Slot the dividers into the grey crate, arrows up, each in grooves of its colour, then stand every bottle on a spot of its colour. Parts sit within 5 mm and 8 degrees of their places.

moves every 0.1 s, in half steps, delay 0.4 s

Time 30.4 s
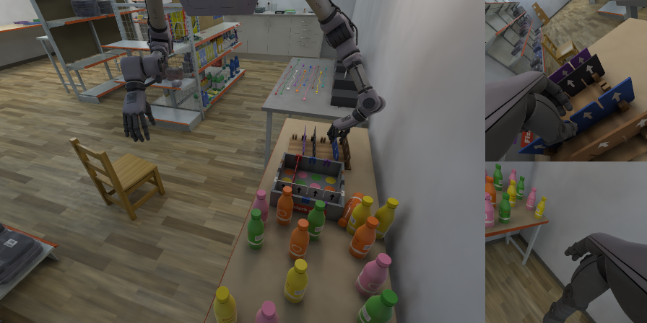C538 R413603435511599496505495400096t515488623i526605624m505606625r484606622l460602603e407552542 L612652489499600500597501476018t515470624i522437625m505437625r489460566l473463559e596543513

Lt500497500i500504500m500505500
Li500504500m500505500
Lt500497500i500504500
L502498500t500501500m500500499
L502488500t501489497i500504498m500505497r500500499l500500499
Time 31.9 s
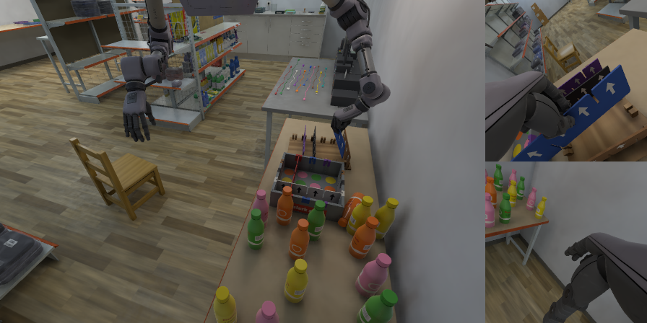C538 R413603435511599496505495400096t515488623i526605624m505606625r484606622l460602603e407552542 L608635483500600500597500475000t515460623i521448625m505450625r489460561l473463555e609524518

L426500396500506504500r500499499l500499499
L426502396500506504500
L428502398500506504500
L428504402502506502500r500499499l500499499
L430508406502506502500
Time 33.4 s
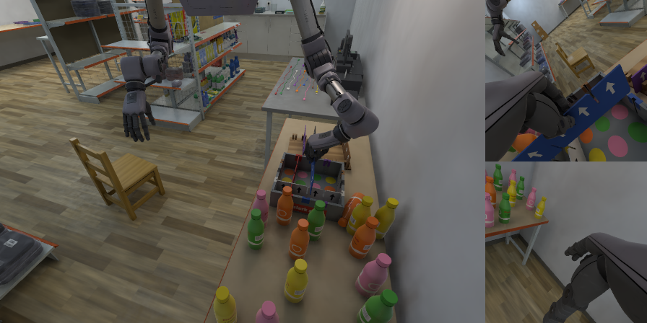C538 R413603435511599496505495400096t515488623i526605624m505606625r484606622l460602603e407552542 L565631426493600503592508463000t515460623i521448625m505450625r488457556l472460551e572562486

L498514502494512506500
L500516500498504502500
L498514498
L500512500
L500514500
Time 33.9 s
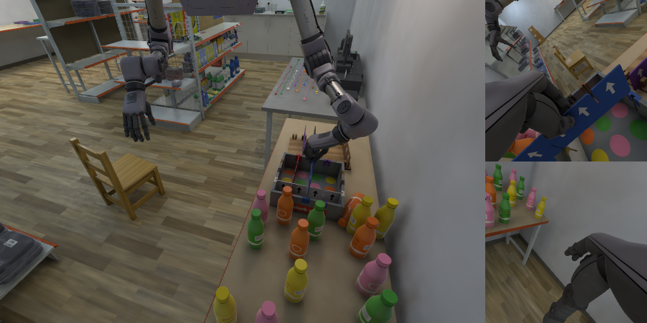C538 R413603435511599496505495400096t515488623i526605624m505606625r484606622l460602603e407552542 L565632426490599500590509457000t515460623i521448625m505450625r488457556l472460551e572562486

L500516500
L500518500
L500520500
L500514500
hold
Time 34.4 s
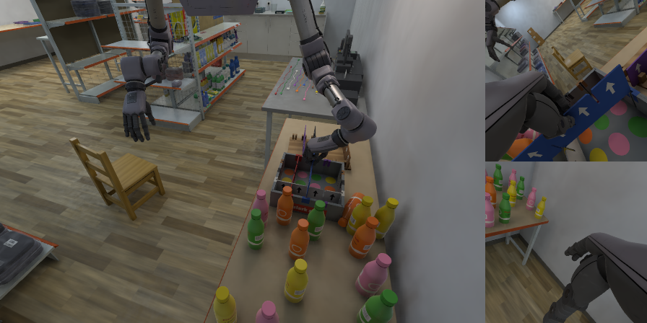C538 R413603435511599496505495400096t515488623i526605624m505606625r484606622l460602603e407552542 L565636426489599500589509456000t515460623i521448625m505450625r488457556l472460551e570563484

hold
hold
L500518500
L502538500
L500552500
L500552500
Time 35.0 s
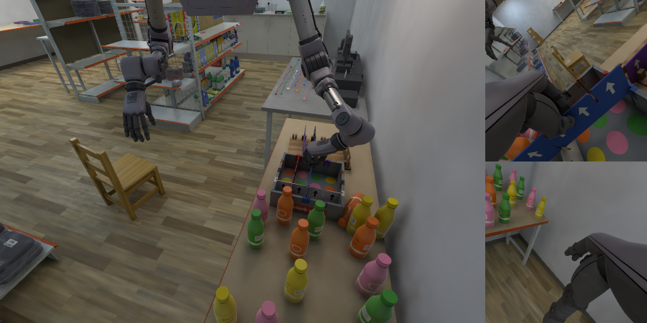C538 R413603435511599496505495400096t515488623i526605624m505606625r484606622l460602603e407552542 L565640426490599500589509456000t515460623i521448625m505450625r488457556l472460551e569563482

L500546500
L500540500
L500528500
L500518500
L500510500
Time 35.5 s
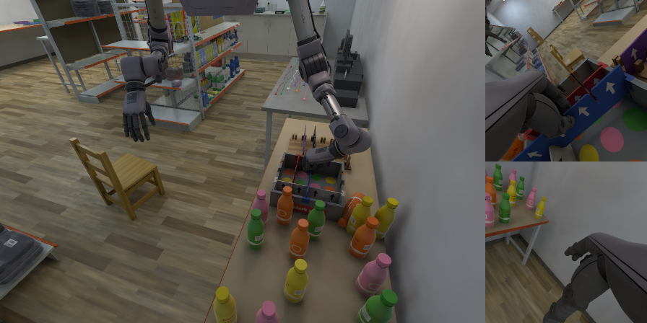C538 R413603435511599496505495400096t515488623i526605624m505606625r484606622l460602603e407552542 L565649426489599500589510456000t515460623i521448625m505450625r488457556l472460551e565563476

hold
L500502500
hold
Lt502480491i499511495m500511494
L500498500t501493498i500504499m500504498
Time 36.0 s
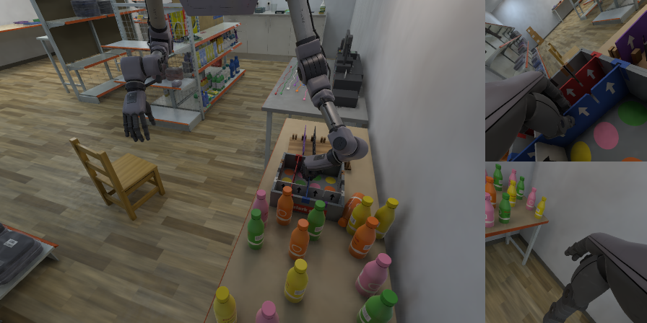C538 R413603435511599496505495400096t515488623i526605624m505606625r484606622l460602603e407552542 L565656426489599500589510456000t515460623i521448625m505450625r488457556l472460551e563562469

L500496500t500501500i500499500m500499500
hold
Li500499500
Lt500500499m500499500
Lt500502500i500497500m500497500
Lt500507500i501492500m500491499r500501503l500501502
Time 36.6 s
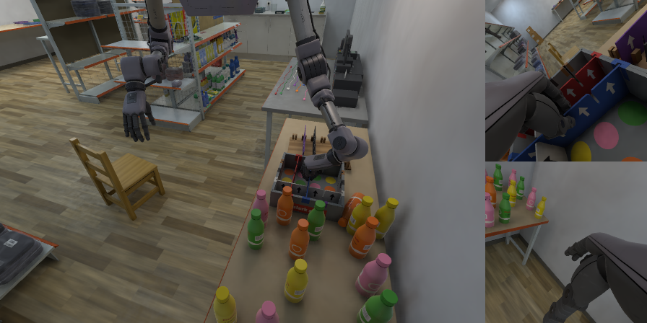C538 R413603435511599496505495400096t515488623i526605624m505606625r484606622l460602603e407552542 L565656426490599500589509456000t516462624i521447625m505449625r488457556l472460551e563563469

Lt500510501i501491500m500489500r500501505l500502505
Lt500507501r500501505l501502505
L500488500t500502500r500501505l500501505
L502464504t500499500r500501505l500500504
L507448522500498500500r500501504
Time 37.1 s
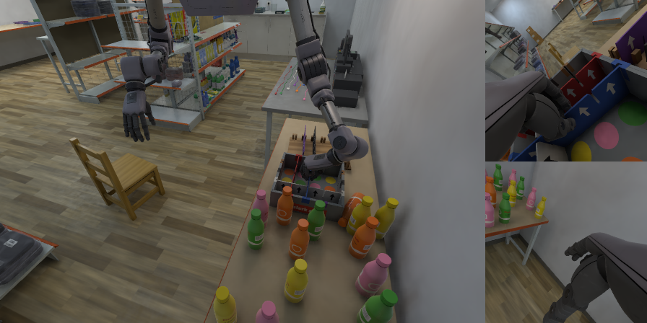C538 R413603435511599496505495400096t515488623i526605624m505606625r484606622l460602603e407552542 L565656426490599500589509456007t515465623i521443625m505444625r488457556l472460551e563563470

L517446547500494498500
L524458575500492496500
L532474600500490496500
L535490614502490496500
L537498618502488496500
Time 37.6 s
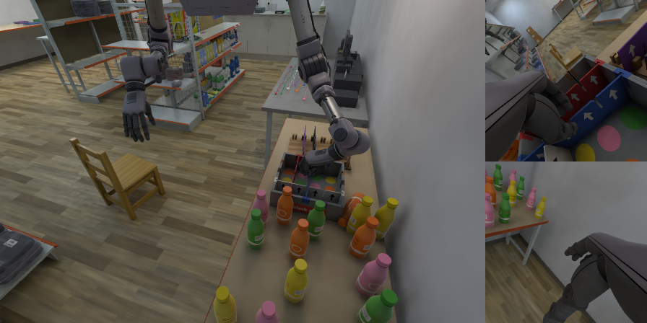C538 R413603435511599496505495400096t515488623i526605624m505606625r484606622l460602603e407552542 L566649427490599500590509457020t515471624i522436625m505436625r489459565l473462559e566564478

L537500616500488496500
L537500616500488496500
L537504612502488496500
L537506612502488496500
L530510594502492496500
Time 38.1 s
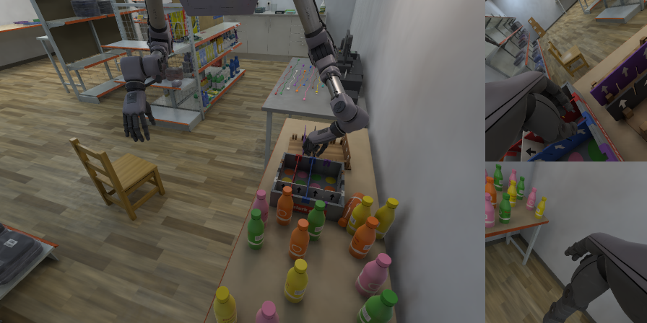C538 R413603435511599496505495400096t515488623i526605624m505606625r484606622l460602603e407552542 L574643453495600499594505465020t515471624i522436625m505436625r489460565l473462559e582556508

L522514571500494496500
L512512539500496498500
L507506516
hold
hold
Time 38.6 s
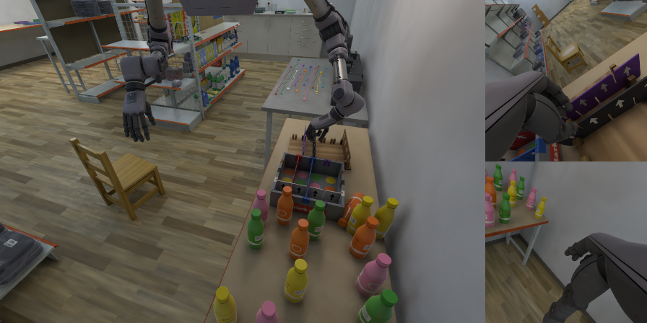C538 R413603435511599496505495400096t515488623i526605624m505606625r484606622l460602603e407552542 L584644482499600500597501475020t515471624i522436625m505436625r489460565l473462559e594539527

hold
L500518498
L500538498i500501500m500502500
L498546498t500496500i500504500m500505500
L498540500m500505500
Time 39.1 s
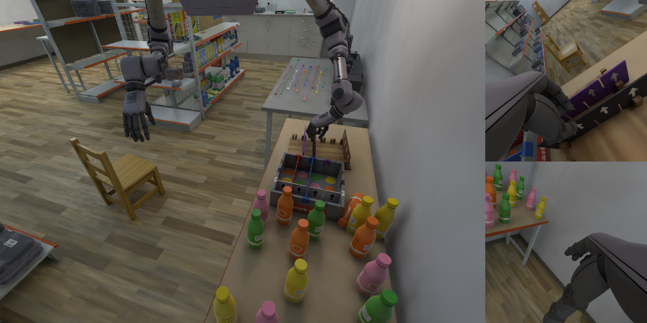C538 R413603435511599496505495400096t515488623i526605624m505606625r484606622l460602603e407552542 L586646487500600500597500476020t515471624i522436625m505436625r489460565l473462559e594537529

L500524500i500505500m500505500
Lt500497500i500505500m500505500
Lt499497500i500505500m500505500
Lt499497500i500505500m500506500
Lt500497500i500505500m500505500
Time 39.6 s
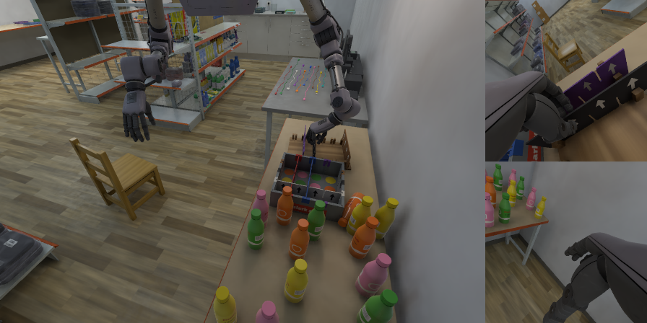C538 R413603435511599496505495400096t515488623i526605624m505606625r484606622l460602603e407552542 L585654487500600500597500476013t515468624i522439625m505440625r489460565l473462559e588545526

Lt500496501i500505500
L500498500t501500500i500501500
L500486500t501489496i500505497m500507496r500500499l500500499
L502468500t503477490i499511495m500512493r500500497l500500497
L504436498500498500500t504469485i499515493m500515491
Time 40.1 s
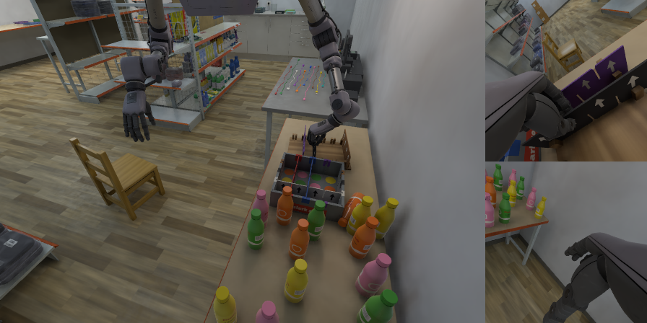C538 R413603435511599496505495400096t515488623i526605624m505606625r484606622l460602603e407552542 L585655487500600500597500476002t515464624i521446626m505447626r489460565l473462559e587546525

L501408490500494500500t504471486m500515491r500500497l500500498
L494404470500480502500t504471485i499515493m500516490r500500497l500500498
L485416447500464504500t504471486m500515491l500500498
L480440427500454506500r500500497l500500498
L481464421500450506500
